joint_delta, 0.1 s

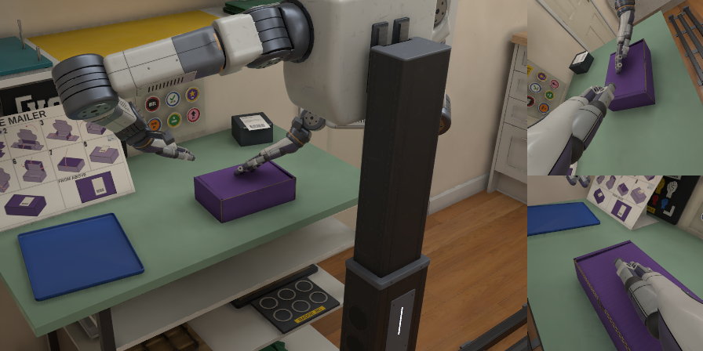R joints 3 27 -41 100 47 -48 7, 358 -18 901, -32 37 -87, 82 57 -6, 29, tips 56 104 74, 26 144 97, 4 153 102, -18 146 96, -40 122 85. L joints 56 78 -96 112 100 -27 -51, 384 289 1002, 0 0 -100, -41 91 0, 29, tips 56 -104 74, 27 -143 97, 4 -153 102, -17 -143 100, -40 -121 88. Torso joints 926. Base. Camera -900 934 1766, 71 -53 -47, -59 -80 0

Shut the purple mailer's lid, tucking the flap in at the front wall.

R510496496483515481502499t500500500i500500500m500499501r496494507l499496504 L500499501498503499498501t500500500i500500501m500500500r499497496l499498497 B500500500
